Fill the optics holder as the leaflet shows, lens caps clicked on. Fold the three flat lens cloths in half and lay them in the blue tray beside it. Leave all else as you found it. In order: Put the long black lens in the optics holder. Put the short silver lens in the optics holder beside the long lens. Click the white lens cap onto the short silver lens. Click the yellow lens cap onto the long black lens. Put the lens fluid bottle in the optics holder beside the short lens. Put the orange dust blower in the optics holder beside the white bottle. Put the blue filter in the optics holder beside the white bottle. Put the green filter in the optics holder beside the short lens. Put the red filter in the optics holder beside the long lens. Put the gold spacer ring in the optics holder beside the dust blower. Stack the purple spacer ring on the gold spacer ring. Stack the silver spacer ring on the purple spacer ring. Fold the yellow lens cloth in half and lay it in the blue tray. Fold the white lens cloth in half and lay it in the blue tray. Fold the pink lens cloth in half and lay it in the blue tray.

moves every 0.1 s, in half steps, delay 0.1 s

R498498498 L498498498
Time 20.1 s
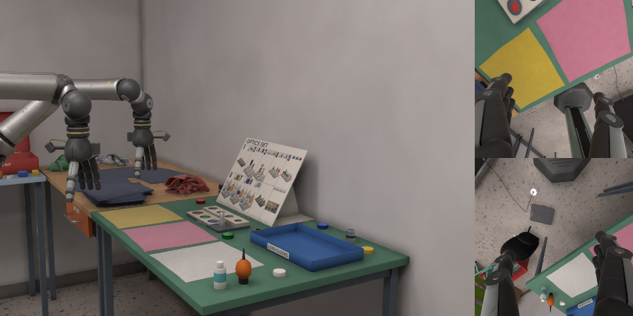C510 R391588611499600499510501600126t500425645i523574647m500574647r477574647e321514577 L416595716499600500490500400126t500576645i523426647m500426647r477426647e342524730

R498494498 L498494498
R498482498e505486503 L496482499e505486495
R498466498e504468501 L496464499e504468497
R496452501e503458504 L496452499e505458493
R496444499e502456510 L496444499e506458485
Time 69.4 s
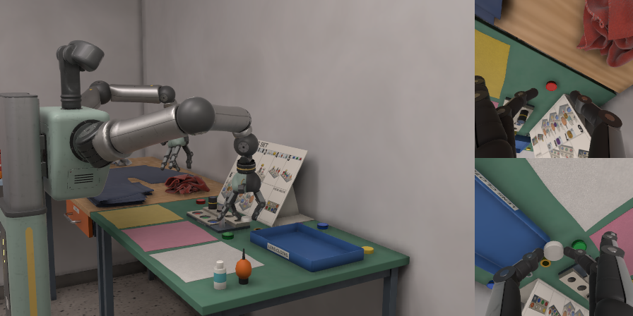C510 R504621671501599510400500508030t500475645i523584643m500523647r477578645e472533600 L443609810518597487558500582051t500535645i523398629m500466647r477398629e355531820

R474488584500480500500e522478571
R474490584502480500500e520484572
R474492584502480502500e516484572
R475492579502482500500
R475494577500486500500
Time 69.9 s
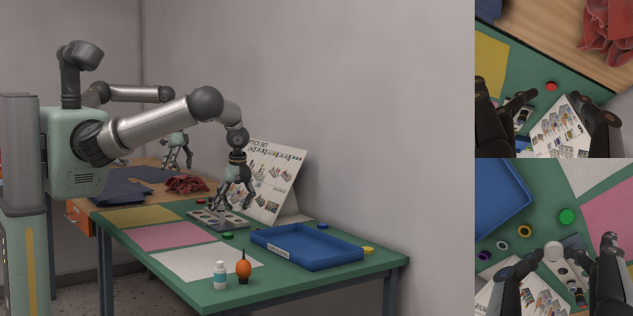C510 R497619694499599510401500489030t500475645i523584643m500523647r477578645e477527620 L443609810518597487558500582051t500535645i523398629m500466647r477398629e355531820

R476496573500490500500
R478500571
R477504569502498500500
R479504565
R480504562e499498563
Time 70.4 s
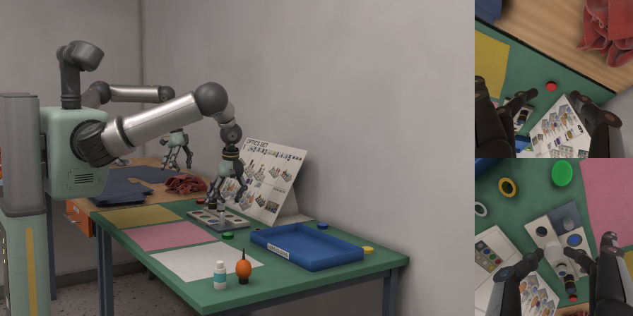C510 R491619715498599510401500483030t500475645i523584643m500523647r477578645e478527637 L443609810518597487558500582051t500535645i523398629m500466647r477398629e355531820

R480504560
R480506558
R481508556
R484510549
R486512537
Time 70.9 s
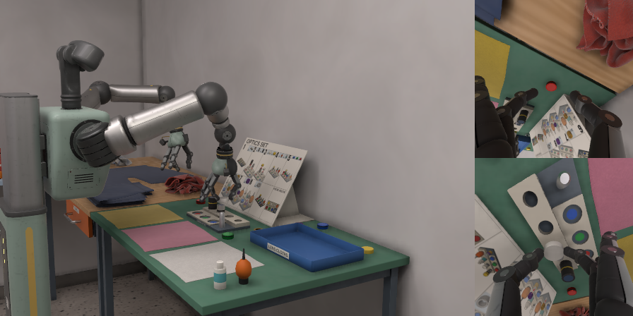C510 R486621731498599510401500483030t500475645i523584643m500523647r477578645e477528653 L443609810518597487558500582051t500535645i523398629m500466647r477398629e355531820

R488512526
R491512516
R492510510
R495508505
R498502502
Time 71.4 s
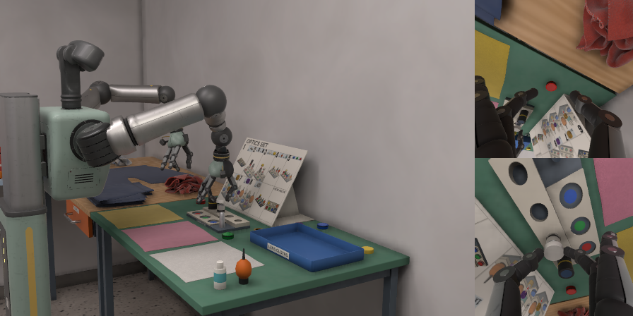C510 R483625737498599510401500483030t500475645i523584643m500523647r477578645e477530658 L443609810518597487558500582051t500535645i523398629m500466647r477398629e355531820

hold
hold
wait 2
R499500496
R501500494
hold
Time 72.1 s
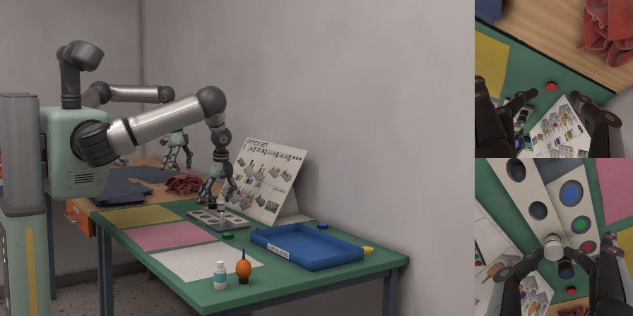C510 R483625737498599510401500483030t500475645i523584643m500523647r477578645e477530658 L443609810518597487558500582051t500535645i523398629m500466647r477398629e355531820

hold
hold
R500502498
R500506498502500502500
R500506500
R500506500502500502500
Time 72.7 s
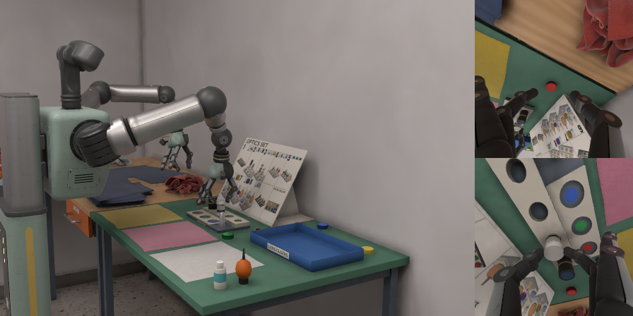C510 R483626737497599511401499483030t500475645i523584643m500523647r477578645e477531658 L443609810518597487558500582051t500535645i523398629m500466647r477398629e355531820

hold
hold
hold
R499500496
R499502496
R497504496
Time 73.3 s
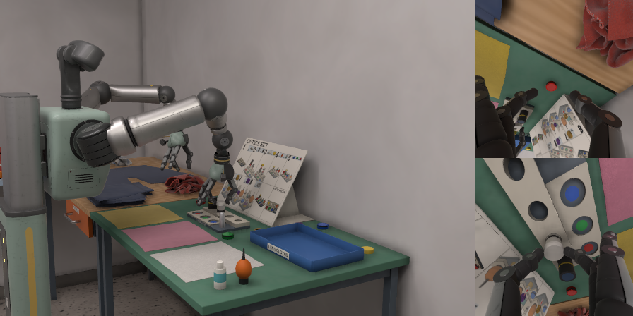C510 R484627738497599512401499483030t500475645i523584643m500523647r477578645e478532657 L443609810518597487558500582051t500535645i523398629m500466647r477398629e355531820

R497506496
R500506498
R500504498
R500504498
hold
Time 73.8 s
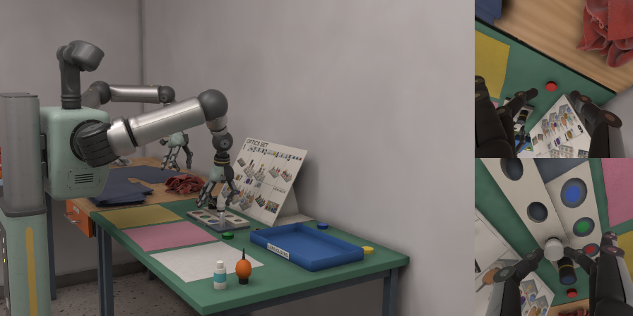C510 R483629738497599512401499483030t500475645i523584643m500523647r477578645e478533658 L443609810518597487558500582051t500535645i523398629m500466647r477398629e355531820

R499504496m500489497
Rt500509497m500486495
Rt500510497m500484495
Rt500512496m500482494
Rt500513496m500480493
Rt500515495m500478492
hold
R500504498
hold
R498506498
hold
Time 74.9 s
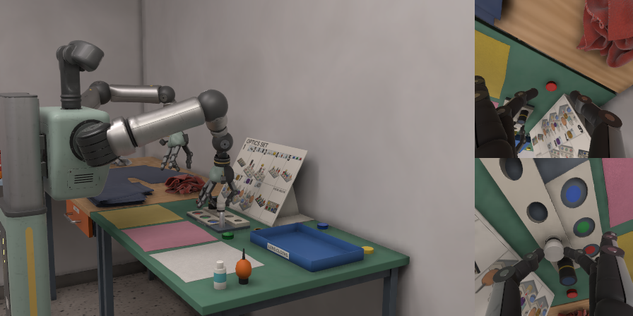C510 R483629738497599512401499483028t500476644i523584643m500522646r477578645e478533658 L443609810518597487558500582051t500535645i523398629m500466647r477398629e355531820

R499508496
R499510496
hold
hold
R500510498
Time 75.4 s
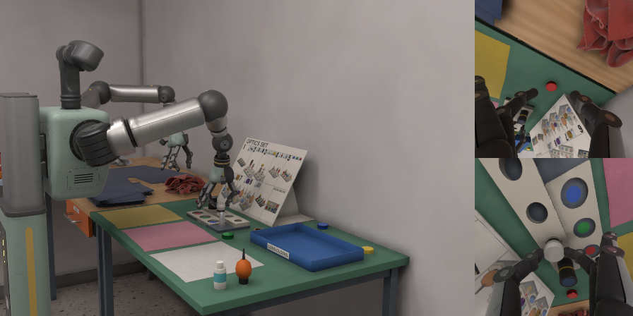C510 R483629738497599512401499483028t500476644i523584643m500522646r477578645e478533658 L442609810519597487558500582051t500535645i523398629m500466647r477398629e355531820

hold
hold
Rt500517494m500474490
R498512498t500523491i500505497m500465484
Rt500524490m500464482
R498514498
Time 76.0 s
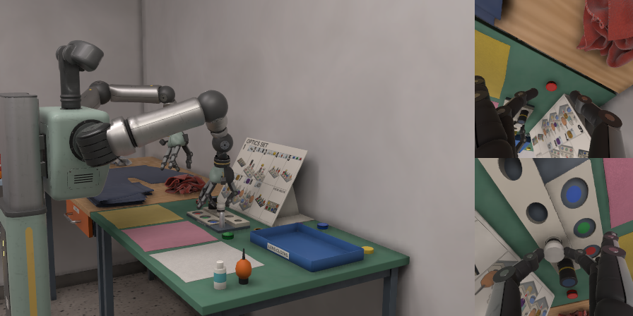C510 R483630737497599512401499483027t500477644i523586642m500522646r477578645e478534658 L442609810519597487558500582051t500535645i523398629m500466647r477398629e355531820

hold
R498514498
R498516498
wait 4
R498512498t500518494m500472489r500499500
R498508498t500514496m500478493
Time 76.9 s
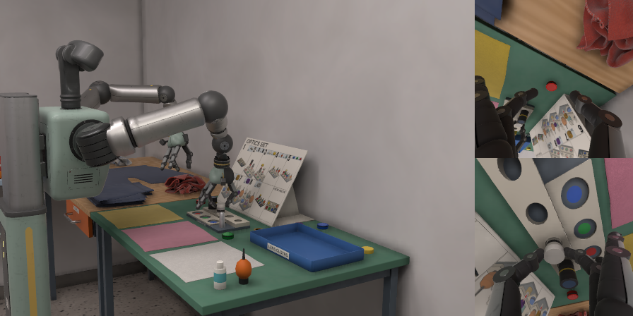C510 R483630737497599512401499483027t500477644i523588640m500522645r477578645e478534658 L442609810518597487558500582051t500535645i523398629m500466647r477398629e355532820

R498504500t500511497m500482495
R498500500t500509498m500485496
R498498498t500507498m500487496r500501500
Rt500507498m500489497
R500498500t500506498m500490497
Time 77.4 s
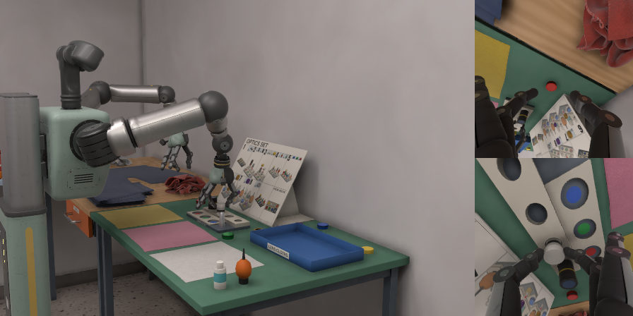C510 R483630737497599512401499483028t500476644i523588640m500522646r477577645e478534658 L443609810518597487558500582051t500535645i523398629m500466647r477398629e355531820

Rt500506499m500491498
Rt500505499
Rm500491498
Rm500492498r500501500
Ri500501499
Rt500505499r500502499
R498496498i500502499
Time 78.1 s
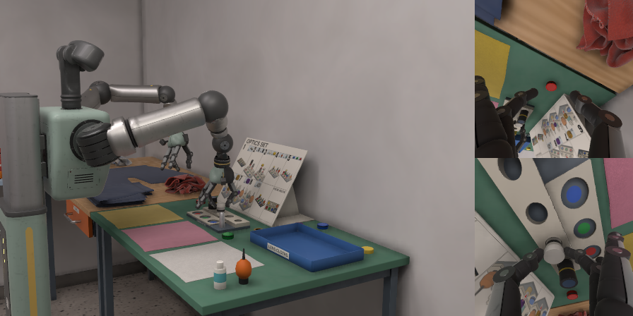C510 R483630738497599512401499483029t500476645i523588641m500522646r477579645e478534658 L443609810518597487558500582051t500535645i523398629m500466647r477398629e355531820

R498494498r500502499
R500492498t500504499i500505497m500494499r500502499
R499492496t500503499i500505496m500496499r500505498
R499494496i500505496r500507496
Rr500506496
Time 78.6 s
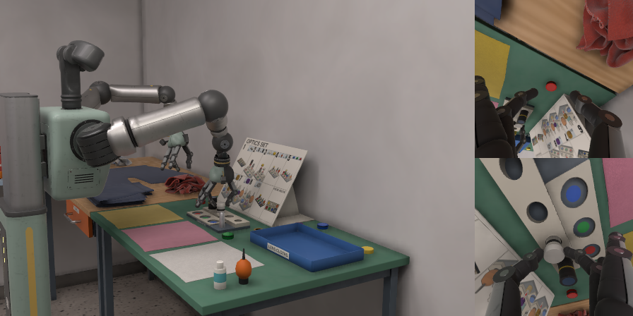C510 R483629738497599512401499483030t500475645i523590639m500523646r477583643e478533658 L443609810518597487558500582051t500535645i523398629m500466647r477398629e355531820

Ri500499500r500505497
hold
R498498498502500500500
R499500496504500501500e501498496
R501502494507500503500r500501499
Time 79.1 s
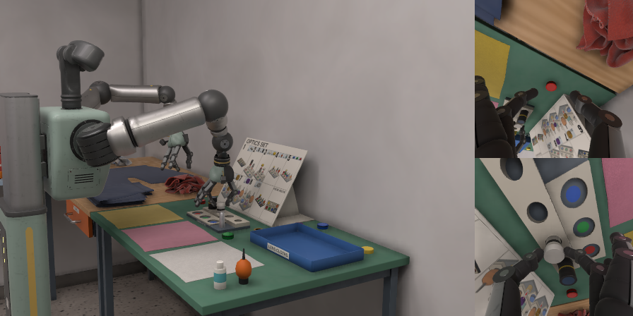C510 R483629738497599513401499483030t500475645i523590638m500523646r477590639e478533657 L443609810518597487558500582051t500535645i523398629m500466647r477398629e355531820

R501504494507500503500
R499506494506500501500
hold
hold
hold
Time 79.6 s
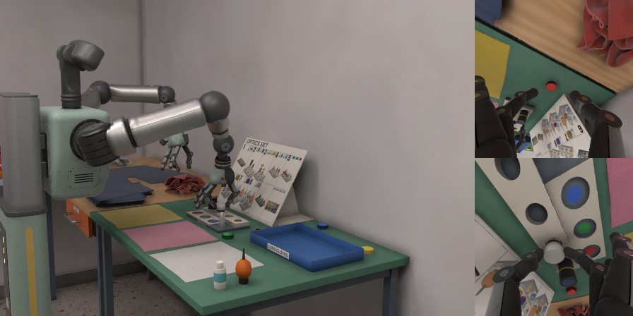C510 R484630737496598517401499483030t500475645i523590638m500523646r477590638e479534653 L443609810518597487558500582051t500535645i523398629m500466647r477398629e355531820

Rt500501500m500498500
Rt500501500m500499500
Rt500499500m500501500
hold
R500500498t500499500m500501500
Rt500498500m500501500
Rt500495500i500501500m500505500r500501500
Rt500492500i500506496m500508500r500506496
Rt500491500i500509494m500509500r500508494
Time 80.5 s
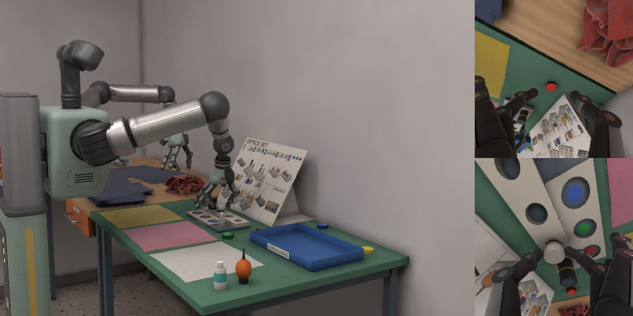C510 R484630737496598517401498483038t500471645i523591638m500527647r477592638e479534654 L443609810518597487558500582051t500535645i523398629m500466647r477398629e355531820

Ri500509493r500508493
Ri500506495r500506495
Ri500503497r500504497
Ri500504496r500503498
Ri500504496
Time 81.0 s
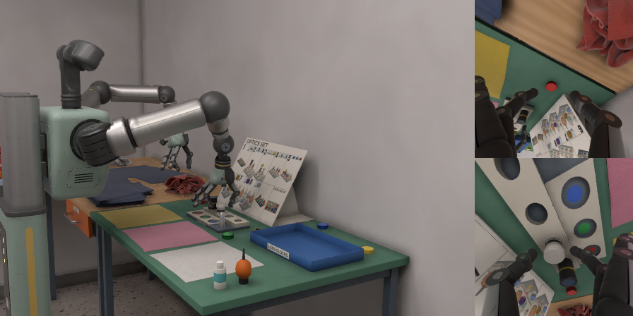C510 R484630737496598517401498483053t500464645i523599632m500534647r477603629e479534654 L443609810518597487558500582051t500535645i523398629m500466647r477398629e355531820

hold
hold
R499486496t500499500m500501500
R499476496
R501470494
R503472491500504500500
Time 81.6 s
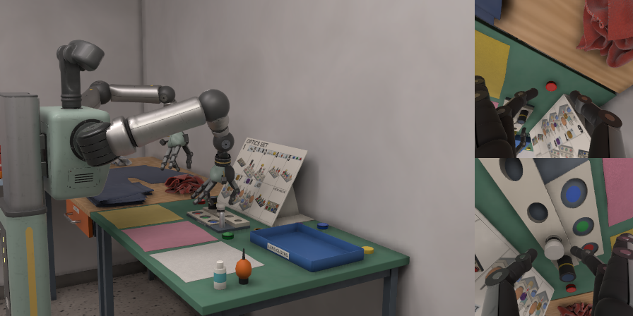C510 R484626737496598517401499483054t500463645i523599632m500535647r477603629e479532652 L443609810518597487558500582051t500535645i523398629m500466647r477398629e355531820

R509474484502510500500
R516476473502514500500
R524478461504520499500
R531478454504526499500
R534480448504530499500
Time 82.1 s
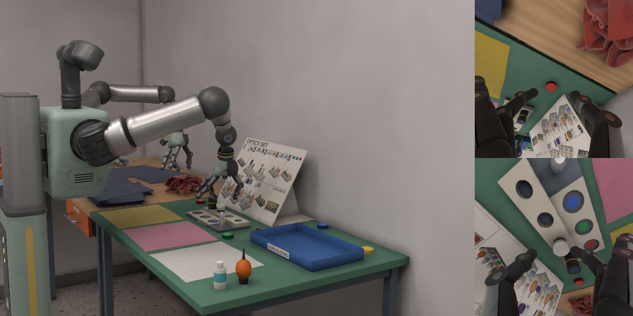C510 R489620729499598520400499499054t500463645i523599632m500535647r477603629e480530642 L443609810518597487558500582051t500535645i523398629m500466647r477398629e355531820

R535480443504530499500
R537482443504530499500
R541482442504532497500e495496446
R541486444504530497500
R547488445504530497500
